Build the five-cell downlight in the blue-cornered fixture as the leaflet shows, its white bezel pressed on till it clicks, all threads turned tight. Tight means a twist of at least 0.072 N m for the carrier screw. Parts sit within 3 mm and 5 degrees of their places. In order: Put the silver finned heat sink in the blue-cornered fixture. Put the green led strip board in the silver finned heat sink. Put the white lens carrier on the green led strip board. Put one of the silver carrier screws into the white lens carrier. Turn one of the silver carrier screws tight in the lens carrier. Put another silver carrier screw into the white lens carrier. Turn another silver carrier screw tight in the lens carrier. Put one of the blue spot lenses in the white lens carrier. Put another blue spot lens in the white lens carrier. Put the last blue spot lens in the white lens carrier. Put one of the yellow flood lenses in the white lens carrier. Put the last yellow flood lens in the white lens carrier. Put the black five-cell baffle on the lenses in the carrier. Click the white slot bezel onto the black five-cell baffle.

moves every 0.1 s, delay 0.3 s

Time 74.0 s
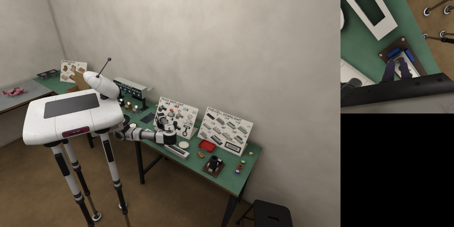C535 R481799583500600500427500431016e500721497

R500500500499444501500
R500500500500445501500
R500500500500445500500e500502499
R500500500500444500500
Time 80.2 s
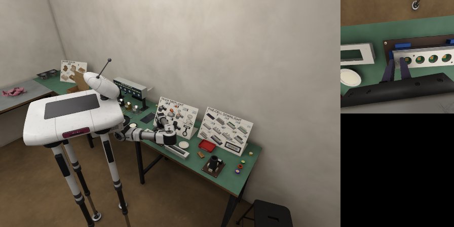C535 R481799583500600500404500528016e500722496

R500500500500445500500
R500500500500445501500
R500500500500444501500
R500500500500444500500
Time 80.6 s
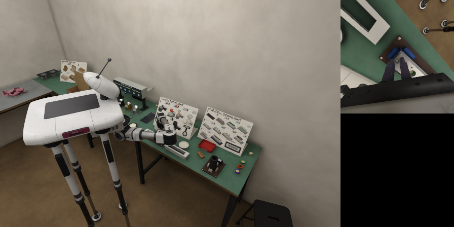C535 R481799583500600500415500448016e500721497

R500500500500444500500e500501501
R500500500500444500500
R500500500500444500500
R500499500500445500500
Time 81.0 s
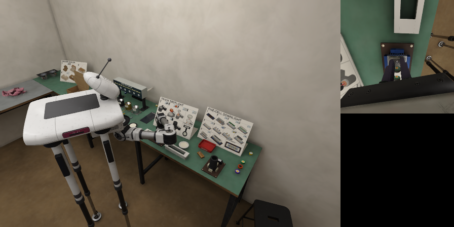C535 R481799583500600500481500402016e500720497

R500500500499445500500
R500500500499444500500
R500500500500444501500
R500500500500444501500
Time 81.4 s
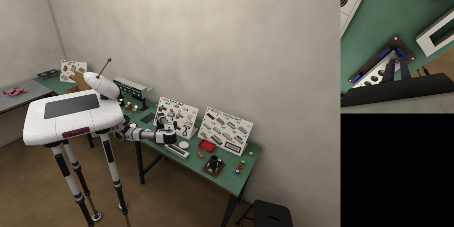C535 R481799583500600500560500420016e500719497

R500500500500448500484
R500500500500468500500
R500500500500488500500
hold
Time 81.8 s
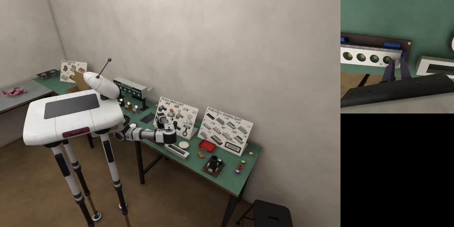C535 R481799583500600500600500490016e500719497

hold
hold
R500500500500504500500
R500500500500524500500e501505499
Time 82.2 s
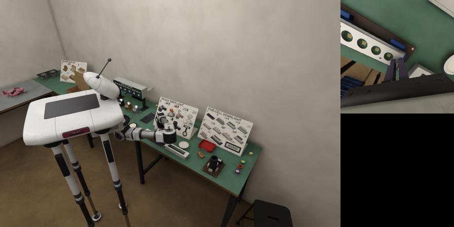C535 R481799583500600500600500510008e500719497

R500500500500544500500
R500500500500554500500
R500500500500556500500
R500500500500556499500
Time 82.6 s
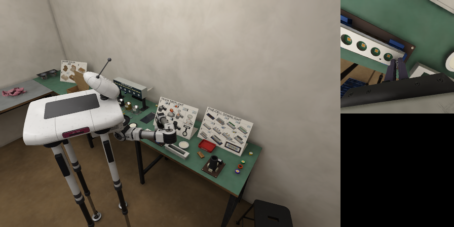C535 R481799583500600500599500486008e500720497

R500500500500555499500
R500500500500555500500
R501500500500556500500
R501500500500556500500
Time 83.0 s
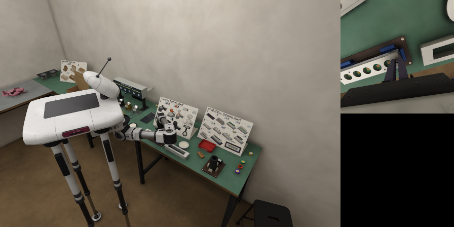C535 R481799583500600500556500417008e500720497

R500500500500556499500
R500500499500556499500e500504497
R500500499500556499500
R500500500500556500500
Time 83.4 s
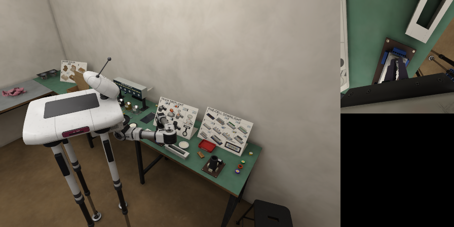C535 R481799583499600500477500403008e500720497

R500500500500555500500
R500500500500555499500
R500500500500556499500
R500500500500556499500
